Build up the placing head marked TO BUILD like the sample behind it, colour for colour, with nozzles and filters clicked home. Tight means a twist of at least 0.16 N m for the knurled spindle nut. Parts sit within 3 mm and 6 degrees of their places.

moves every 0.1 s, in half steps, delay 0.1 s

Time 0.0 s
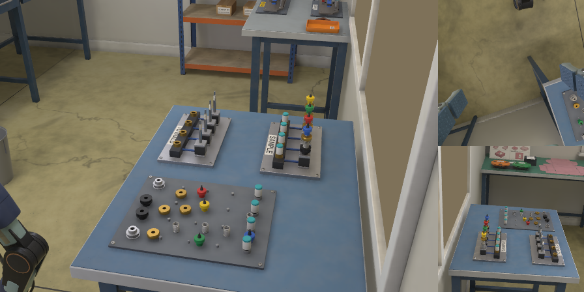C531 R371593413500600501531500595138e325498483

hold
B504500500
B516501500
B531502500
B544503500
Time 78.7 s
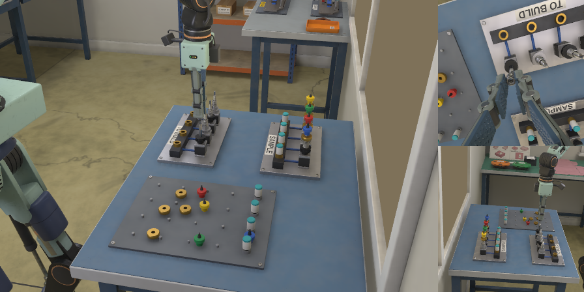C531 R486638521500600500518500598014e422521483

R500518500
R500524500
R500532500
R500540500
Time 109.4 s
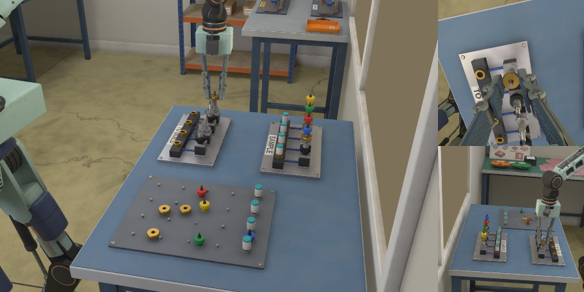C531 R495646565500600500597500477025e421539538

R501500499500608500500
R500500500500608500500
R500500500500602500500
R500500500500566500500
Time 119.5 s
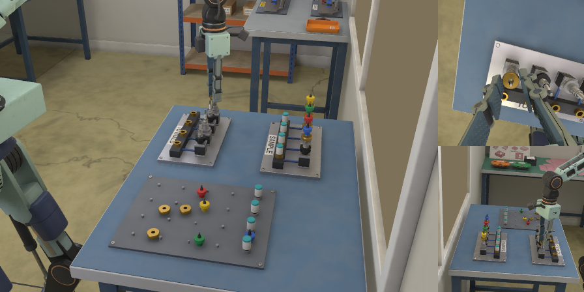C531 R495647565500600500532500405032e417542545

hold
R501500501500480500500
R500500500500440500500
R500500500500410500500
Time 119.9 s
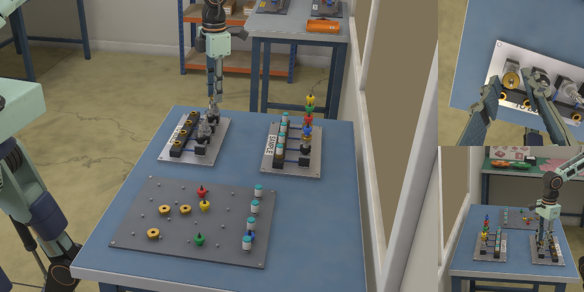C531 R496647565500600500544500410035e417542545

R500500500500398500500
R500500500500396500500
R500500500499398501500
R500498500500398500500
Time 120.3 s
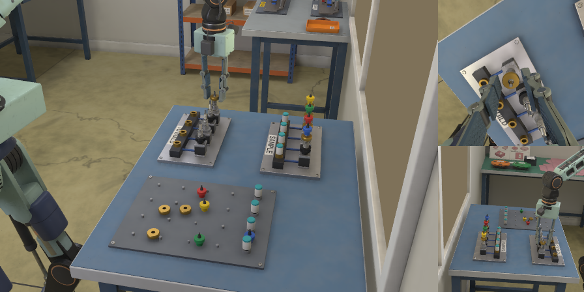C531 R495647565500600500594500466035e420540540

R500500500500398500500
R501500499500418500500
R501500501500458500500
hold
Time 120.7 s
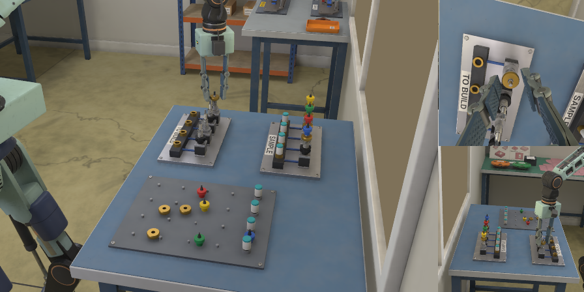C531 R496647565500600500595500531035e423538535

hold
hold
R500500500500500500481
hold
hold
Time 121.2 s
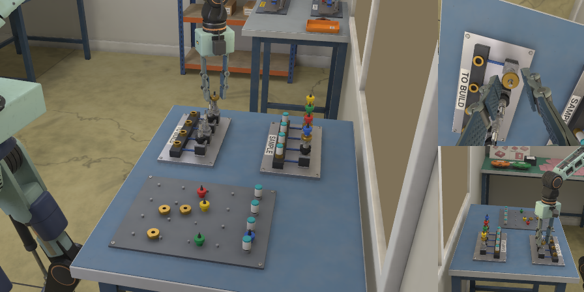C531 R495647565500600500595500533033e423538535

hold
R501500499
hold
R501500499500520500500
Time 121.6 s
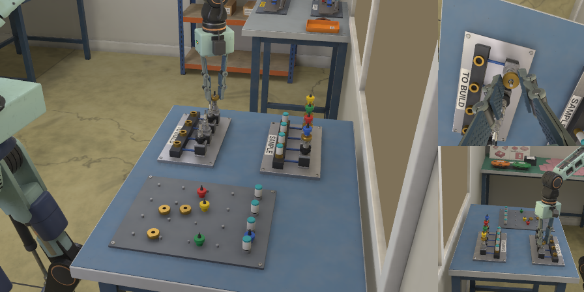C531 R495647565500600500595500533025e423538535

R501500499500562500500
R500500500500594500500
R500500503500604500500
R501500501500606500500
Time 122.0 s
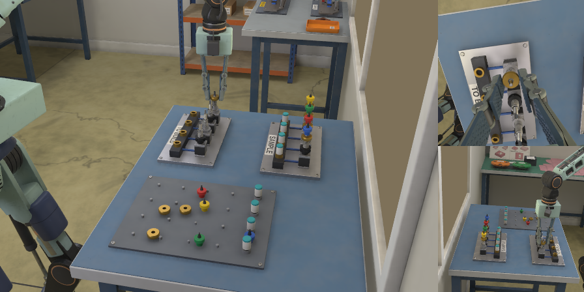C531 R495647565499600500599501484026e421539537

R500500500500606500500
R500500500500608497500
R500500500499606499500
R500500500500586500500
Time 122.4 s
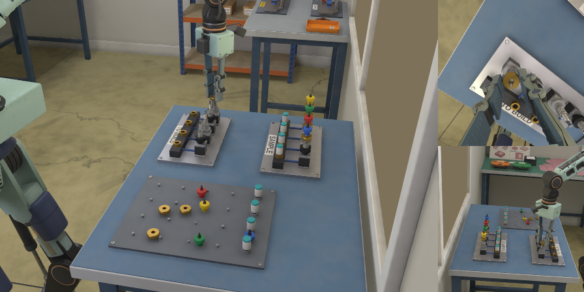C531 R495647565500600500559500419026e419541542

R500500500500546500500
hold
R499500499500502500500
hold
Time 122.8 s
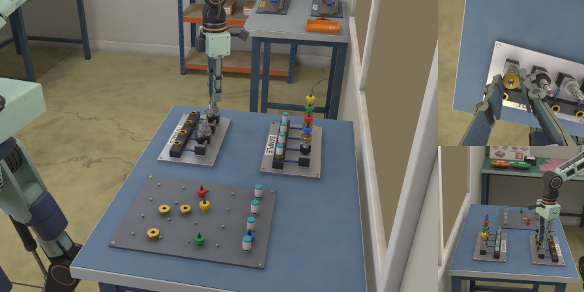C531 R496647565500600500533500405025e417542545

hold
R500500500500500500512
hold
hold
hold
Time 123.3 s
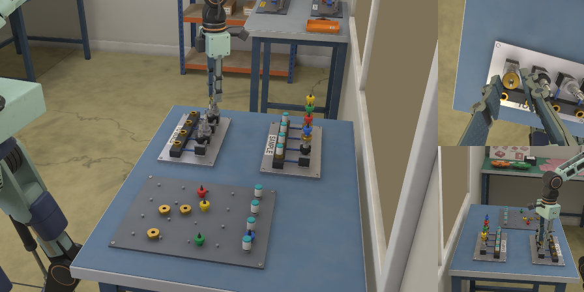C531 R496647565500600500533500405031e417542545

hold
hold
R500478500e492496506
R499456496500494500500
R496440470500464500500
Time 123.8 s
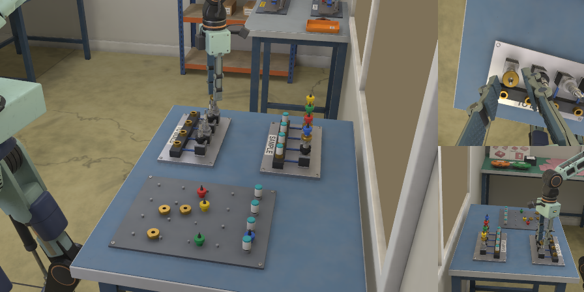C531 R496644565500600500533500406037e417542545

R494442438499430501500
R491458412500414500500
R487482400500412500500
R485498393499412501500
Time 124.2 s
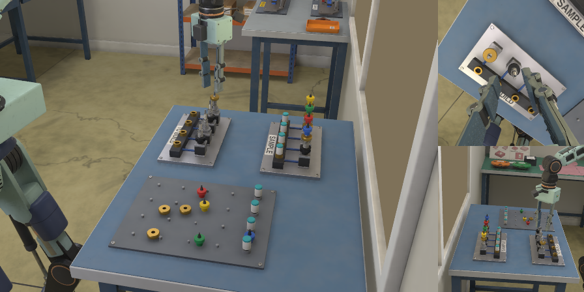C531 R493633550500600501576500435037e414530536

R485506390499412501500
R485512390499412501500
R485514393499412499500
R487518394499412499500
